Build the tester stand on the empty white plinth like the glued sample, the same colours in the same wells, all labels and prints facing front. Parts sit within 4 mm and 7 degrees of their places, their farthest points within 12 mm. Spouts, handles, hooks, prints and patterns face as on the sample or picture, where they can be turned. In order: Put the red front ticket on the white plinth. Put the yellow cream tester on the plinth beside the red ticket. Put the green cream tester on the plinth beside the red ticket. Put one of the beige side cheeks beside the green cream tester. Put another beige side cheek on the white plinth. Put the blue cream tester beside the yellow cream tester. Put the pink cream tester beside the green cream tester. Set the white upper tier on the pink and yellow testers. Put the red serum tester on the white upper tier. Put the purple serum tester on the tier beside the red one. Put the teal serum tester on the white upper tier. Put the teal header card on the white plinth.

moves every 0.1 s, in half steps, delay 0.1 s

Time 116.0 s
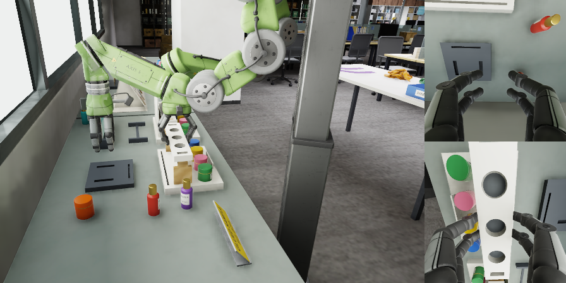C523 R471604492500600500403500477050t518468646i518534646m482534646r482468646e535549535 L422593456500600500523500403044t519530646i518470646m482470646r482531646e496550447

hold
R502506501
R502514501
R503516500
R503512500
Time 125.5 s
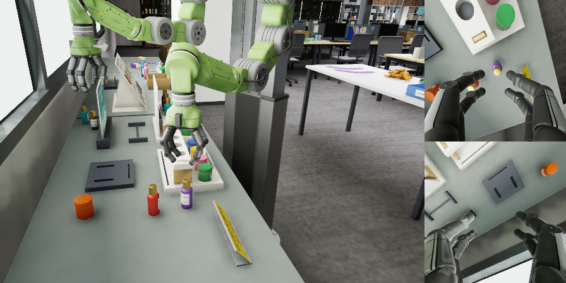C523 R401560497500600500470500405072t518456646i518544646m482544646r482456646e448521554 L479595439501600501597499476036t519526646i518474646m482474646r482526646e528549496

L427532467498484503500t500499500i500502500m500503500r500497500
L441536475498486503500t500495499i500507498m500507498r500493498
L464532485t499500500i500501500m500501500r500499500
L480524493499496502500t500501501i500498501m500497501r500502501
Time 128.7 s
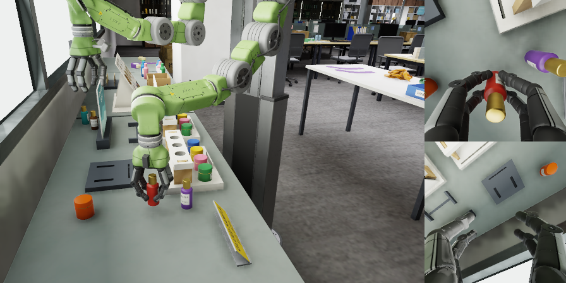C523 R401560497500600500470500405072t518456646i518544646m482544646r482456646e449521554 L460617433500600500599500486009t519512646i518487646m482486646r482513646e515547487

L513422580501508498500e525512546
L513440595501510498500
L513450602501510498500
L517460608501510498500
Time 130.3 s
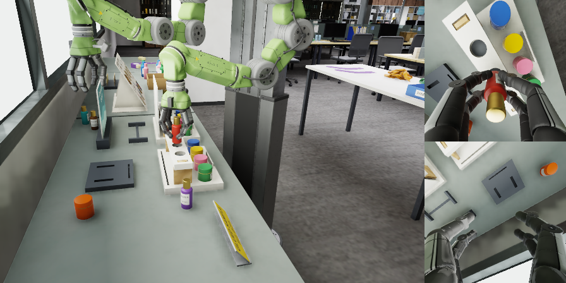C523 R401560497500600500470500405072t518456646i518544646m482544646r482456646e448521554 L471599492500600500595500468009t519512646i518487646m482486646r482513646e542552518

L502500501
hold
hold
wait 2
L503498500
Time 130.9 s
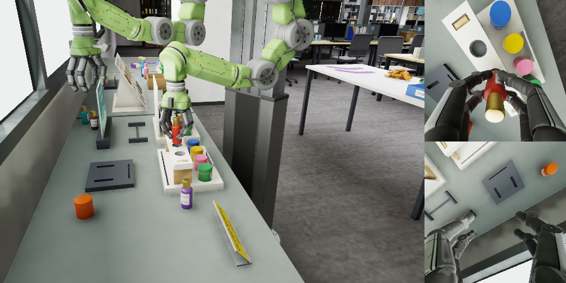C523 R401560497500600500470500405072t518456646i518544646m482544646r482456646e448521554 L471599493500600500595500468009t519512646i518487646m482486646r482513646e542552518

hold
hold
hold
L502506501
L503512502
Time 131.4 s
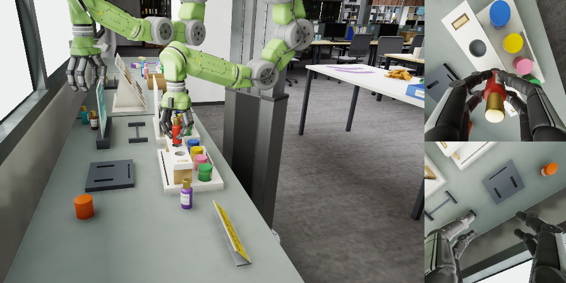C523 R401560497500600500470500405072t518456646i518544646m482544646r482456646e448521554 L471599492500600500595500468009t519512646i518487646m482486646r482513646e542552518

L503518502
L502520501
L502520501
Re498498499 L502516501e500514500
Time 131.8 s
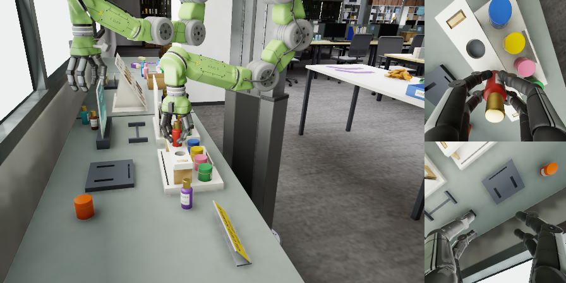C523 R401560497500600500470500405072t518456646i518544646m482544646r482456646e448521554 L471603492500600500595500468009t519512646i518487646m482486646r482513646e543553518

hold
L502502501
hold
hold
Lt500496498i500506498m500506498r500493498
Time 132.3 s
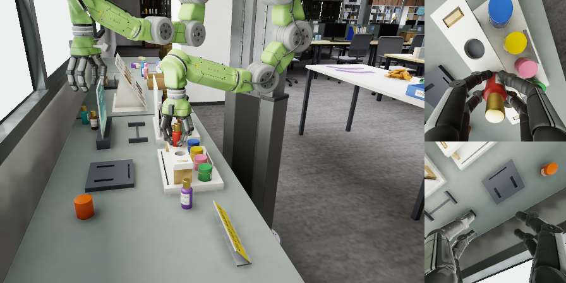C523 R401560497500600500470500405072t518456646i518544646m482544646r482456646e448521554 L471605492500600500595500468010t519513646i518487646m482486646r482514646e543555518

Lt500499499i500502499m500502499r500498499
Lt500501500i500499500m500499500r500501500
Lt500501500i500499500m500499500r500501500
Lt500502500i500498500m500498500r500502500
Lt500502500i500498500m500498500r500502500
Lt500506500i500494500m500495500r500505500
Lt500506500i500493500m500494500r500506500
Lr500504500
Lt500502501i500498501m500498501
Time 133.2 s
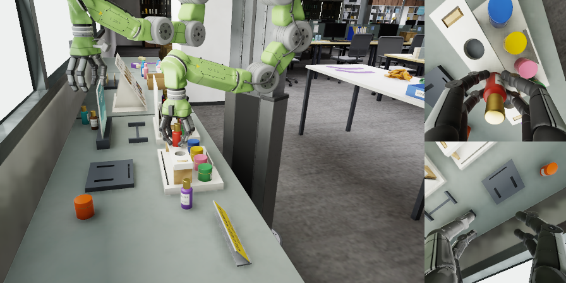C523 R401560497500600500470500405072t518456646i518544646m482544646r482456646e448521554 L471605492500600500595500468021t519519646i518481646m482481646r482519646e543555518

hold
Lm500501500
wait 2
L502480501t500503500i500497500m500497500r500504501
L502458501
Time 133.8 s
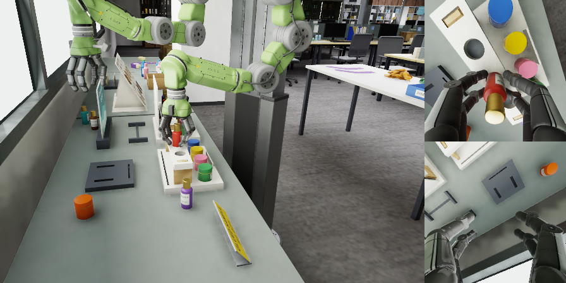C523 R401560497500600500470500405072t518456646i518544646m482544646r482456646e448521554 L471605492500600500595500468026t519521647i518479647m482479646r482521646e543555518

L502428501r500503500
L501410498500504500500
Re498502499 L502412484500518500500e482448491
L502432464500536500500
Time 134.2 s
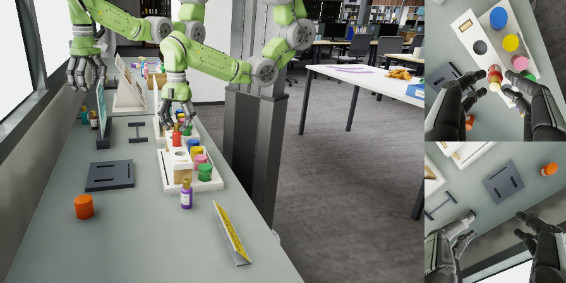C523 R401560497500600500470500405072t518456646i518544646m482544646r482456646e448521554 L471587491500600500593500463031t519524647i518476647m482476647r482524646e541547517

L503462432501560498500
L507490408500580497500
L514510398498594499500
L519526402499600502500
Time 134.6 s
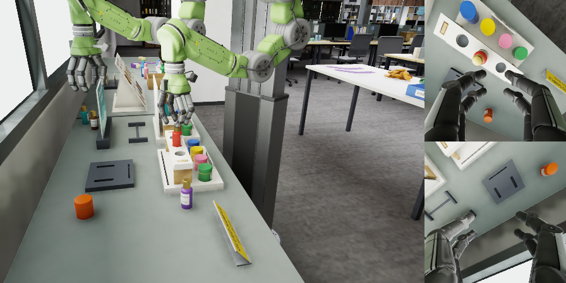C523 R401560497500600500470500405072t518456646i518544646m482544646r482456646e448521554 L472583476500600500568500427031t519524647i518476647m482476647r482524646e536545513

L525536406499604502500
L527538410497604500500
L529542412497604500500
L531544413497600500500
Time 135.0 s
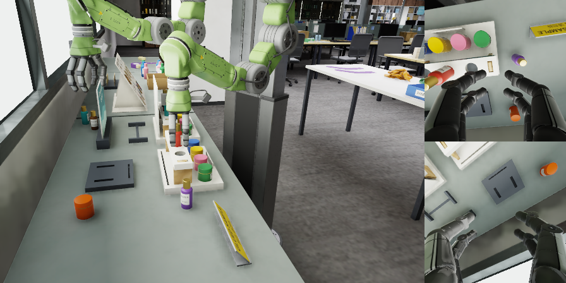C523 R401560497500600500470500405072t518456646i518544646m482544646r482456646e448521554 L477590457500600501500501400032t519524647i518476647m482476647r482524646e532553506

L527552420497590500500
L525556434499578502500
L517550458497556500500
L510538480497534500500
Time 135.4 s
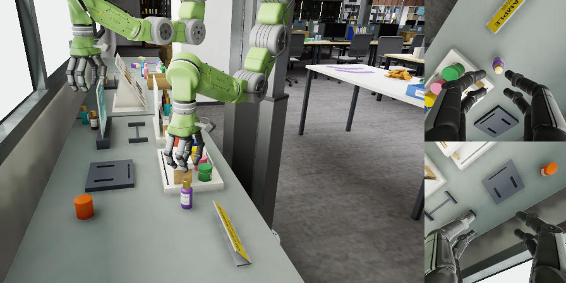C523 R401560497500600500470500405072t518456646i518544646m482544646r482456646e448521554 L482601441500600501442501419032t519524647i518476647m482476647r482524646e530558498

L504524495497518500500
L502516501497510500500
L500510503497506500500
L500506503500504500500
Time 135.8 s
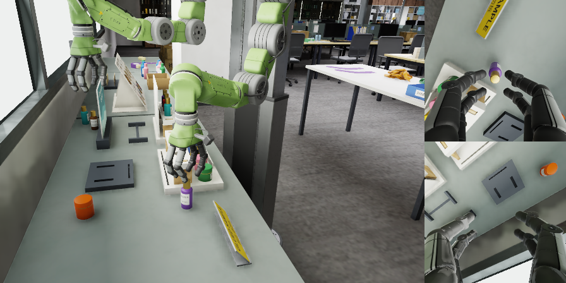C523 R401560497500600500470500405072t518456646i518544646m482544646r482456646e448521554 L483607439500600500432500427032t519524647i518476647m482476647r482524646e531560498

hold
hold
hold
hold
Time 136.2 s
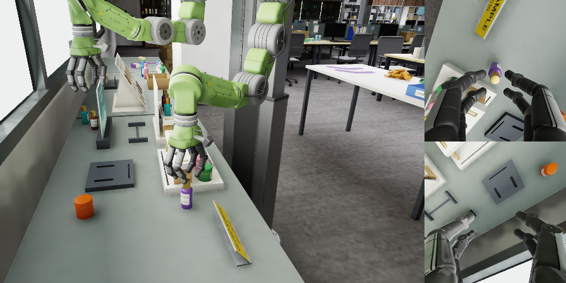C523 R401560497500600500470500405072t518456646i518544646m482544646r482456646e448521554 L483607439500600500431500428032t519524647i518476647m482476647r482524646e531560498

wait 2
L502516501
L502536501
L502556504
L500564503
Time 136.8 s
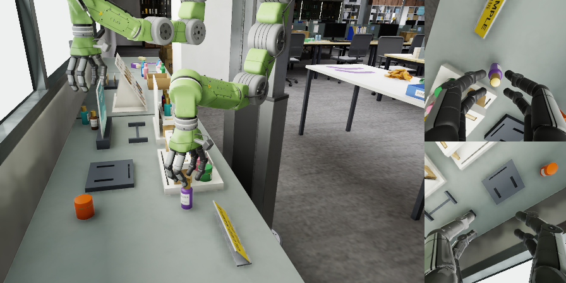C523 R401560497500600500470500405072t518456646i518544646m482544646r482456646e448521554 L483611439500600500431500428032t519524647i518476647m482476647r482524646e531560498

L502562501
L502550501t500496500i500504500m500503500r500498500
L502534504t500494500i500506500m500505500r500495500
L500520503m500505500
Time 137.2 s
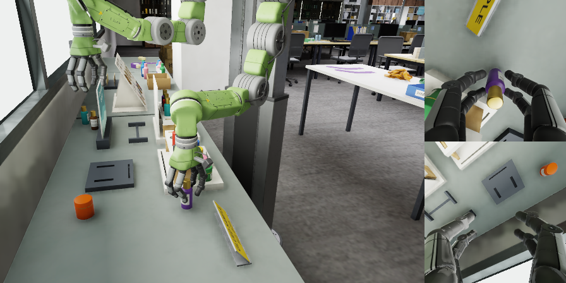C523 R401560497500600500470500405072t518456646i518544646m482544646r482456646e448521554 L483625439500600501431501428028t519522647i518478647m482478647r482523646e532561499

L500508503t500494500i500506500m500505500r500495500
Lt500494500i500506500m500505500r500495500
L502498501t500494500i500506500m500505500
Lt500494500i500506500m500505500r500495500
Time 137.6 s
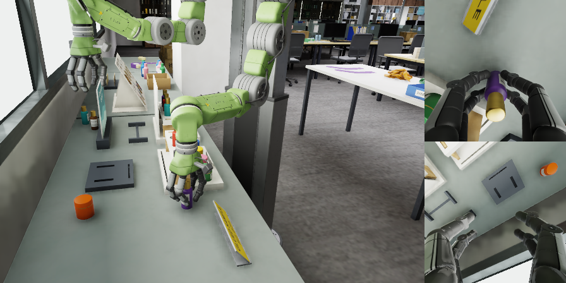C523 R401560497500600500470500405072t518456646i518544646m482544646r482456646e448521554 L483627439500600500431500428013t519514647i518485647m482484647r482517646e532561499

Lt499499499i500504499m500501500r500495500
Lt499498499m500502499r500499500
L500496503t500494497i500508496m500507497r500495497
L500480503t500490497i500512495m500512496r500490496
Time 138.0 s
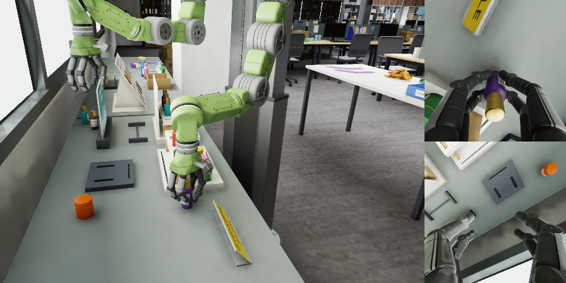C523 R401560497500600500470500405072t518456646i518544646m482544646r482456646e448521554 L483627439500600500431500428011t518513647i518487647m482484647r482515647e532561499

L500458503500498500500m500511496
L502428507500486500500
L502404517500470500500
L505394534500452500500
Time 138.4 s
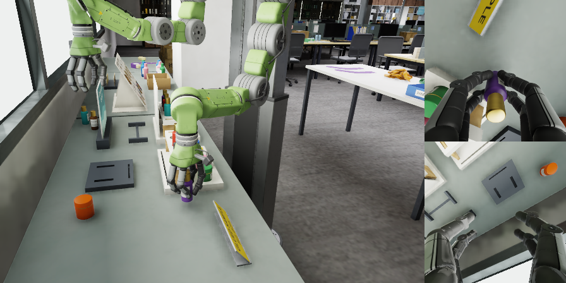C523 R401560497500600500470500405072t518456646i518544646m482544646r482456646e448521554 L483618440500600500434500425007t519511647i518488646m482486646r482514646e532561500

L507400553501436498500
L510422580501424498500
L513444600501418498500
L513458612503414500500
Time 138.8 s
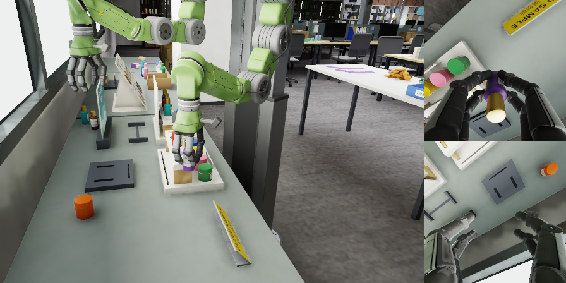C523 R401560497500600500470500405072t518456646i518544646m482544646r482456646e448521554 L484597453500600499478499402007t519511647i518488646m482486646r482514646e537559508

L509464617503410500500
L507468618503406500500
L502468617503404500500
L496470615503406500500
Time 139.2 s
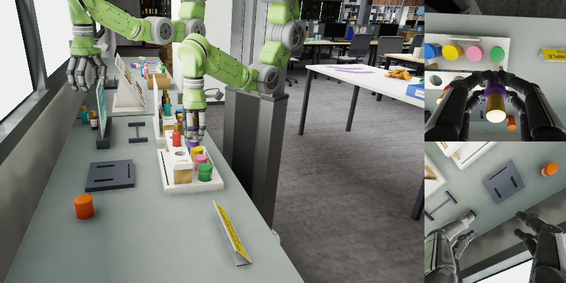C523 R401560497500600500470500405072t518456646i518544646m482544646r482456646e448521554 L486591474500600499534499406007t519511647i518488646m482486646r482514646e545554517

L489474614503410500500
L468488609502414501500
L448506599502418501500
L429530577503426500500
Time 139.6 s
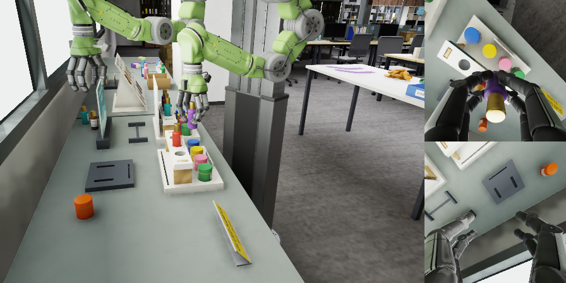C523 R401560497500600500470500405072t518456646i518544646m482544646r482456646e448521554 L483585497500600499584499445007t519511647i518488646m482486646r482514646e552545522

L425546553503436500500
L442550531502454501500
L466542519500470503500
L487532510500484503500
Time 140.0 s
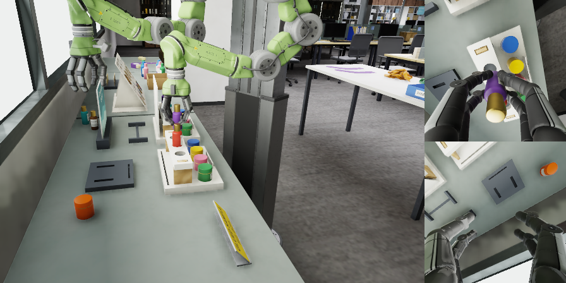C523 R401560497500600500470500405072t518456646i518544646m482544646r482456646e448521554 L469593508501600499599499487007t519511647i518488646m482486646r482514646e543545520

L499520504
L503510502t500494497i500509497m500508497r500493497
L502506501t500495498i500507498m500507498r500494498
Li500508497
